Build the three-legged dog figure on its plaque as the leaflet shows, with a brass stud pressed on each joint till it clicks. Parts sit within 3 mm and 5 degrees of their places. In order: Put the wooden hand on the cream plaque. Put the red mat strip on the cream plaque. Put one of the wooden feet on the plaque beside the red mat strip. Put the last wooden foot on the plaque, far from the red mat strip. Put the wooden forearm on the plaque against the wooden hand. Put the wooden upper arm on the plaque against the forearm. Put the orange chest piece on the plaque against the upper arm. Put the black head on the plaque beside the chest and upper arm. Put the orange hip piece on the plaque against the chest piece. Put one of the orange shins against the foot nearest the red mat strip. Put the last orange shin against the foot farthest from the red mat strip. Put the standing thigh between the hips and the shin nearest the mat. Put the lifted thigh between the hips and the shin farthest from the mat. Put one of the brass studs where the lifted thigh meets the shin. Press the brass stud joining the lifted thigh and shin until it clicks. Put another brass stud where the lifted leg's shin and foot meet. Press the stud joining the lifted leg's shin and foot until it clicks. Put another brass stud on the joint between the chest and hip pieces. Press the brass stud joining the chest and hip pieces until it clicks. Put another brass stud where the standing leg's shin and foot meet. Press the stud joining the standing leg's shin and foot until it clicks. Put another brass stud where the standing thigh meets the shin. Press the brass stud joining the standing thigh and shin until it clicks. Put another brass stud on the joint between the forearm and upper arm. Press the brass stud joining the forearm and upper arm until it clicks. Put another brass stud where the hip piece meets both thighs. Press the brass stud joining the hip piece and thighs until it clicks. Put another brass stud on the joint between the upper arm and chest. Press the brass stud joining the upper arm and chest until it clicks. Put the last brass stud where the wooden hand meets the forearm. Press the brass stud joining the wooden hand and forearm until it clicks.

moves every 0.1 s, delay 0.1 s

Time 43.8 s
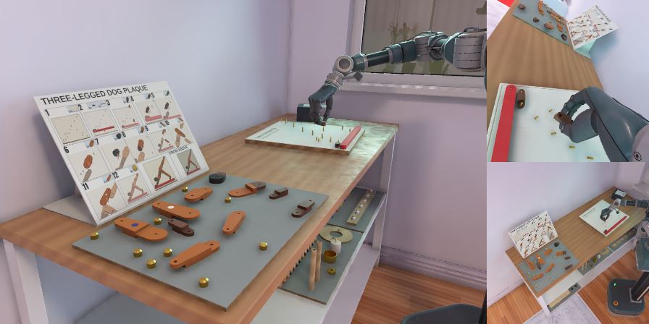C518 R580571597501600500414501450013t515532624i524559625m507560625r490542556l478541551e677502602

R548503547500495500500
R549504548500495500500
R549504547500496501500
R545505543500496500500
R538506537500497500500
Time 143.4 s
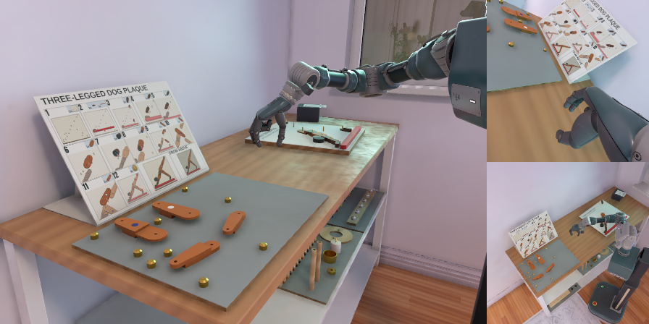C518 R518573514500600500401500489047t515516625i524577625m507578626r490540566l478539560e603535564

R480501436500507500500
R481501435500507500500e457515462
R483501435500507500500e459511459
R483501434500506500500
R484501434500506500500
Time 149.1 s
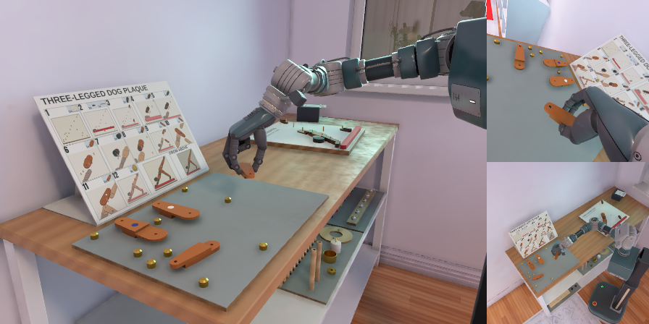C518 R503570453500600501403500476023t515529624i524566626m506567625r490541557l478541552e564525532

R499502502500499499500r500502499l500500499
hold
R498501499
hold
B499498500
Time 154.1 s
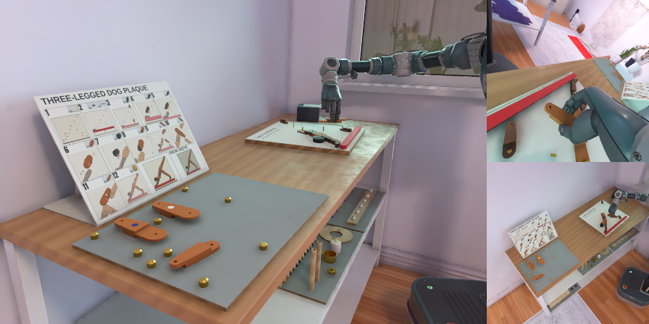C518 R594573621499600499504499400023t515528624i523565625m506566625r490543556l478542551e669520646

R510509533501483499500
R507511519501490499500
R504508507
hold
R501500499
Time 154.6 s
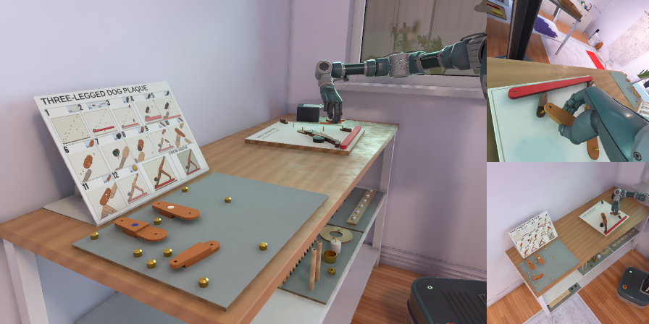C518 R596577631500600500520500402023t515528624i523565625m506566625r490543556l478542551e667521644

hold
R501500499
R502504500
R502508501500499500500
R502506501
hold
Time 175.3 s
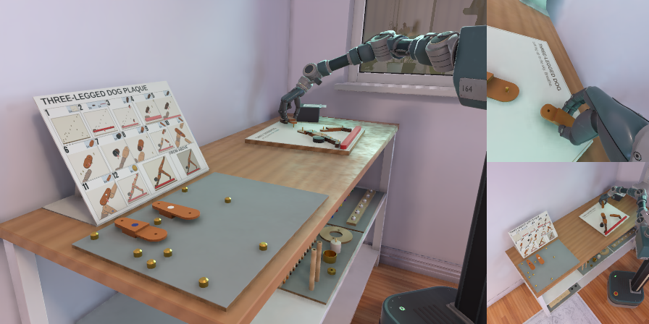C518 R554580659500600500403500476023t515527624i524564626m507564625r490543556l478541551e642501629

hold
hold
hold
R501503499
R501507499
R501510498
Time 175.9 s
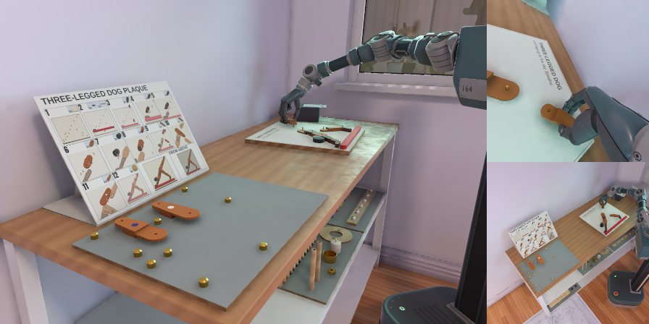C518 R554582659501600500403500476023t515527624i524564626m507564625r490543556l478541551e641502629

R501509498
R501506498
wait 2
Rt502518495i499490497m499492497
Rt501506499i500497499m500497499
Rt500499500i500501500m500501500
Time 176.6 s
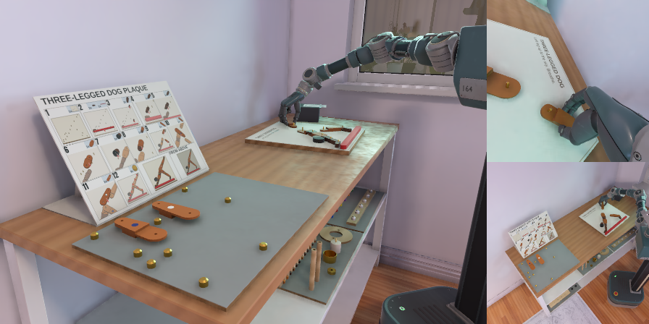C518 R554585659500600500403500476024t515526625i524565626m507564625r490543556l478541551e640503628

Rt500499500m500501500
Rt500499500i499502500m500502500
Rt500498500i500502500m500502500
R501499499t500495500i500507500m500506500r500499501l500499501
Rt500489500i500511500m500511500r500500503l501497503
Rt500487500i500510500m500510500r500499504l501498505
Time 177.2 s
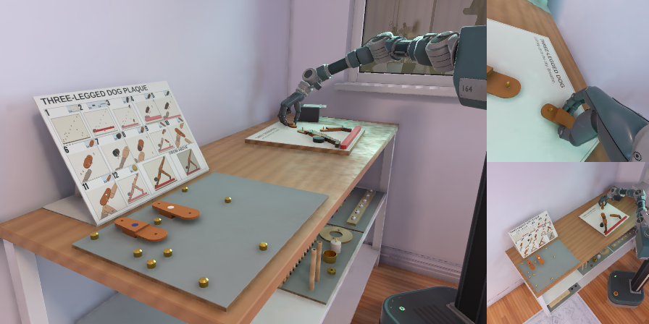C518 R554585659501600500403501476034t515522624i524570626m507570626r490542557l478541551e640503628

Rt500489500r500497505
Rt500497500m500503500r500497504
Rt500503500r500498504l500501503
Rm499502500r500500502
R501498499t500503500r500500502l500500503
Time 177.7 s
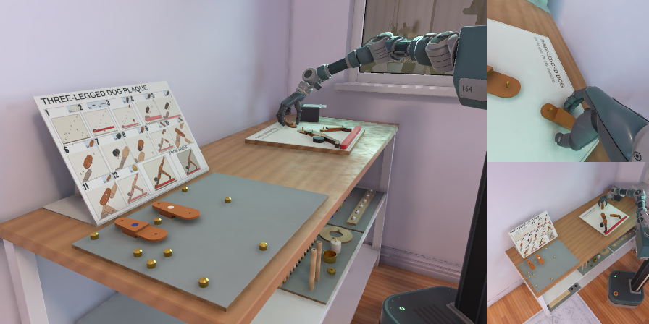C518 R554585659501600500403500476051t515513625i524578626m507578625r490539564l479539557e640503628

R501495499t500502500m499500500
R501485499m500499500r500501502
R501476496
R499468485500498500500
R497466471500495500500
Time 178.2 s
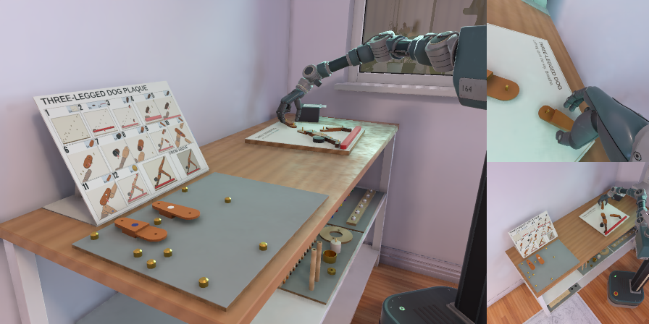C518 R554579658501600500403500475049t515515625i524578626m506578625r490540566l478539559e644500629

R494473455501493500500
R492483444501492500500
R490492437500492500500
R489496436500493500500
R490499436500493500500
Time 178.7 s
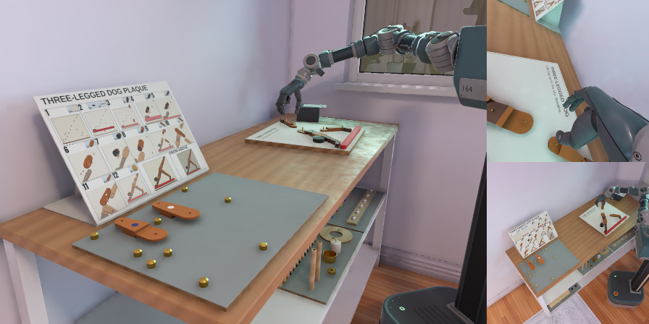C518 R550569633500600501407501463049t515515625i524578626m506578625r490540566l478539559e647495629

R490500436500492500500
R490499436499492500500
R490499437500492499500
R491499440500493499500
R492499445500493500500
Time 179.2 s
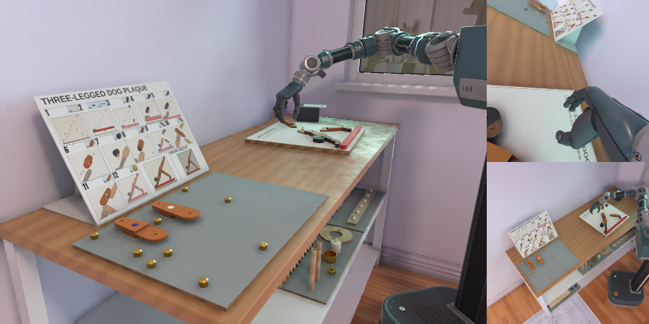C518 R544569601501600501413502451049t515515625i524578626m506578625r490540566l478539559e640500628

R494499454500495500500
R495499465500496500500
R498499481
R500499493
hold
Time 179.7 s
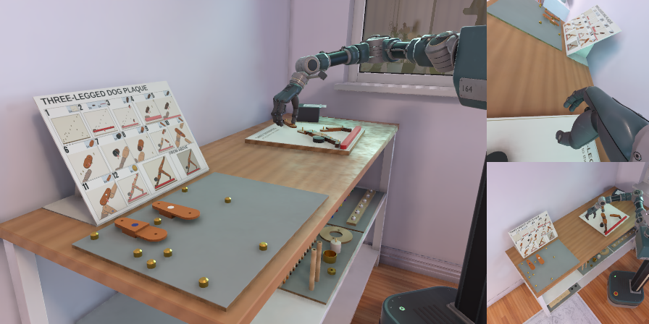C518 R541569583502600502416502445049t515515625i524578626m506578625r490540566l478539559e634505627

hold
B502502500
B507506502
B515513503
B523520506
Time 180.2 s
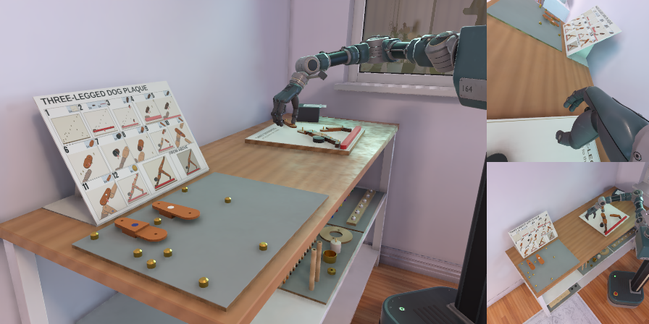C518 R540569582501600501416502445049t515515625i524578626m506578625r490540566l478539559e632505624

B531526507
B537532509
B543537510
B548541511
B552544512
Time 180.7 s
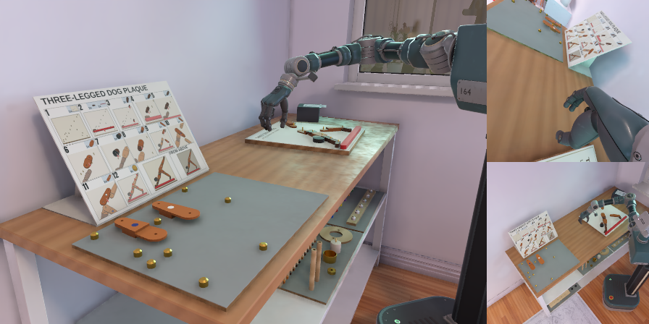C518 R525569558501600501418502443049t515515625i524578626m506578625r490540566l478539559e614505601

B554547513
B555548514
B555548513
B554547513
B552545512
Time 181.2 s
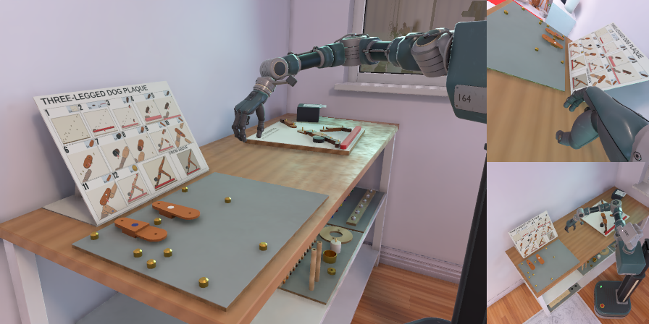C518 R502569520501600501421502439049t515515625i524578626m506578625r490540566l478539559e590505567

B548542512
B546539507
B542536506
B535530507
B525522507
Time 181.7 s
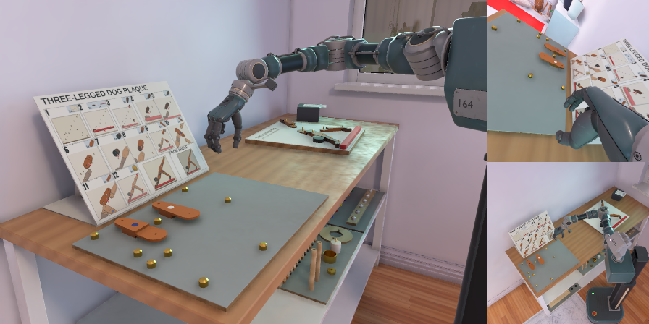C518 R485569488501600502423502436049t515515625i524578626m506578625r490540566l478539559e570507538

B516513505
B507505504
hold
hold
hold
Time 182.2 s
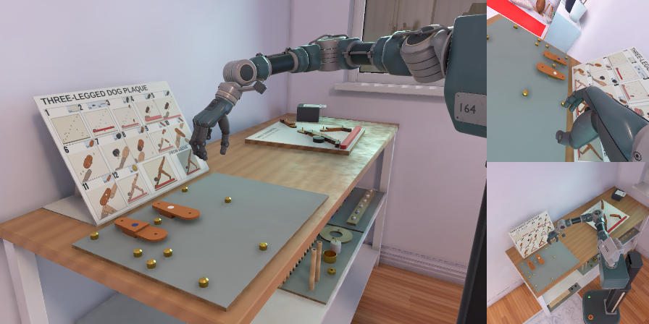C518 R481569480501600501424502435049t515515625i524578626m506578625r490540566l478539559e566506533

hold
hold
hold
hold
hold
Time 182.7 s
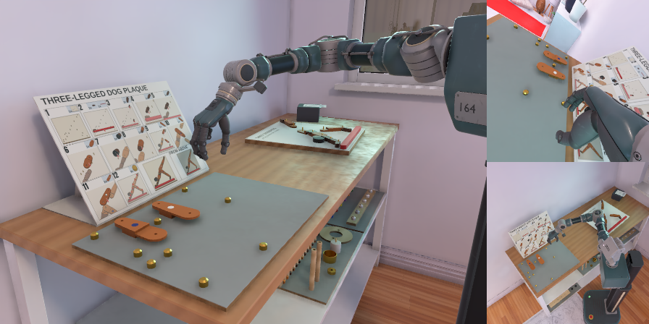C518 R481569480501600501424502435049t515515625i524578626m506578625r490540566l478539559e566507533

hold
hold
R493501487500499500500
R487502474500497500500
R479503459500494500500
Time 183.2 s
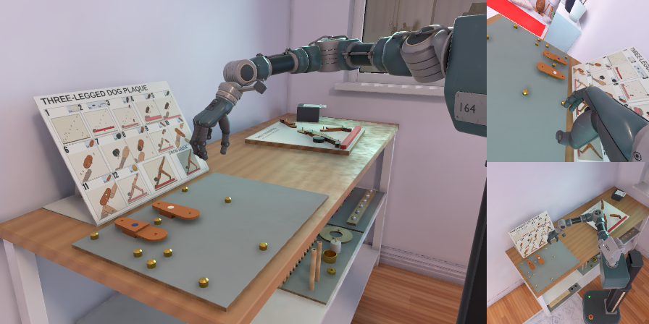C518 R480569477501600501424501435049t515515625i524578626m506578625r490540566l478539559e563510531

R475504449500493500500
R471505441500492500500
R469505438500491500500
R468505437500490500500
R469506437500490500500
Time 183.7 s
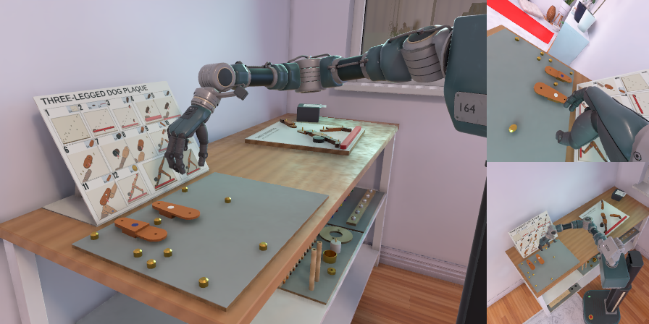C518 R466570451501600501434501425049t515515625i524578626m506578625r490540566l478539559e541525512

R469507437500491500500
R470508438500491500500e471507451
R472511444500492500500
R476515452500493500500
R484520468499495501500
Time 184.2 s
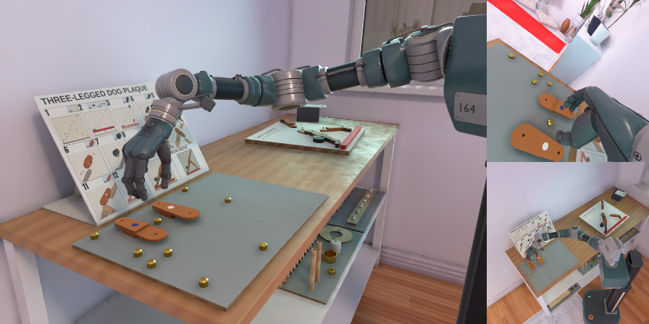C518 R451574421502600501447502415049t515515625i524578626m506578625r490540566l478539559e525530482

R491520483499497501500
R496515496
hold
hold
R499502498
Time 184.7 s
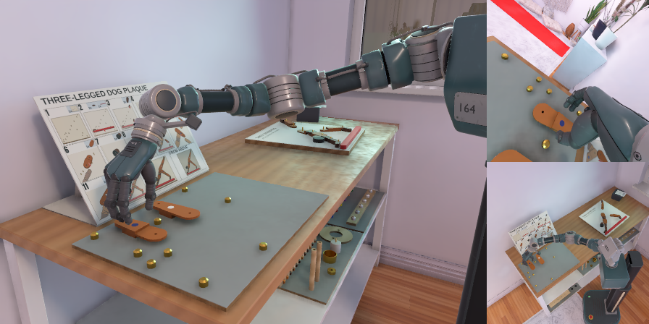C518 R448580415501600500450501413049t515515625i524578626m506578625r490540566l478539559e524532477

R499503498
R499511499
R498519499
R498522499
R498519499
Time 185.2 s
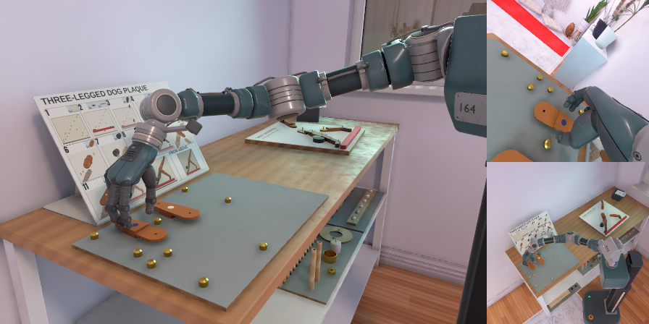C518 R448584414501600500450501413049t515515625i524578626m506578625r490540566l478539559e525534475

R499512499
hold
hold
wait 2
R499503499
R498504499
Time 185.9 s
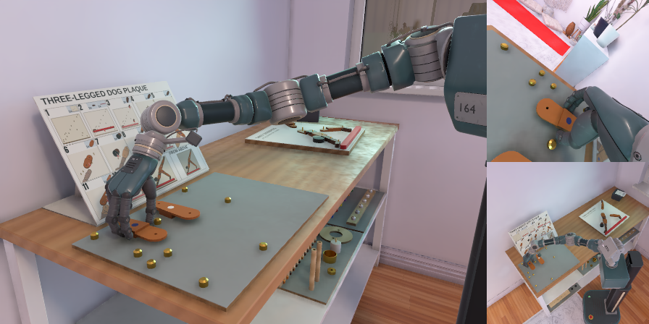C518 R447588415501600500450501413049t515515625i524578626m506578625r490540566l478539559e525535475

R498505498
R498503498
hold
hold
Rt500504500i500495500m500496500
Rt500505500i500494500m500495500
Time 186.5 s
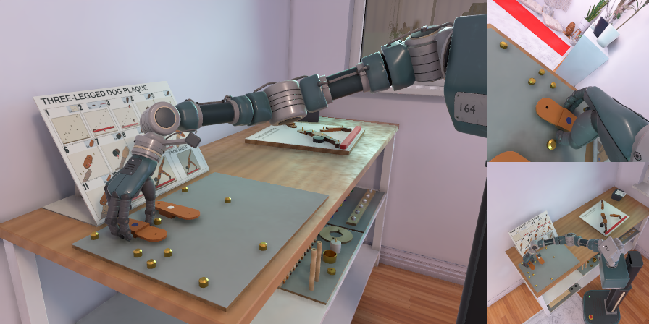C518 R447589415501600500450501413047t515516625i524577626m506577625r490540566l478539559e525536474

Rt500505500i500494500m500495500
Rt500505500i500494500m500495500
Rt500504500i500493500m500495500
Rt500499500i500498500m500495500
Rt500503499i499496499m500499499
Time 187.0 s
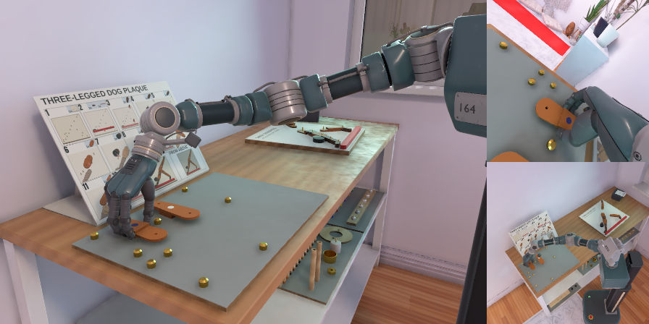C518 R447588414501600500450501413037t515519625i524571626m506570626r490540566l478539559e525536474

Rt501513497i499493498m500496498r500500498l501500499
Rt502523495i499489497m500493497r500500497l501500497
Rt502525494i499487497m500490497r500500497
R499498498r500500497l501500497
R499489498501501500500i498486497r500500497
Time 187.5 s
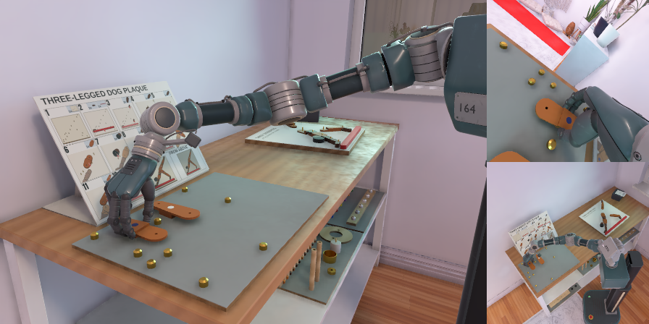C518 R447588415501600500450501413033t514522624i524570626m506569625r490540563l479539556e525535474

R499478499500502500500r500500497l500500498
R500467500500505500500t503524494r500500497l500500498
R501459502500508500500e501482525
R502453504501511500500i498487496r500501497l500501498e502478528
R505450508500513499500
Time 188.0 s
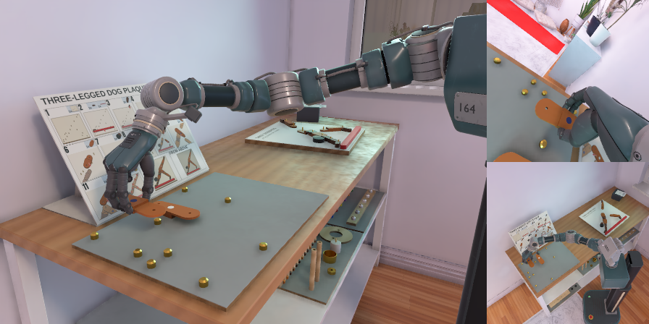C518 R448571416500600501441501419033t514522624i524570626m506569625r491540559l479540553e524528480

R509448513500514499500
R513449521500514500500r499501499l500501499
R518456531501515500500
R523465540500515500500
R528478548500516499500r500501499l500501499
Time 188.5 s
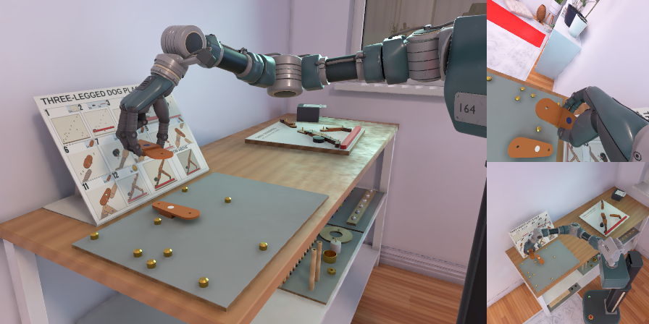C518 R455547429500600500422500437033t514522624i524570626m506569625r490542557l478541552e529519496

R533489554500516499500
R535497559501517499500
R537501561501517499500
R538502563501517499500
R539502564500518499500
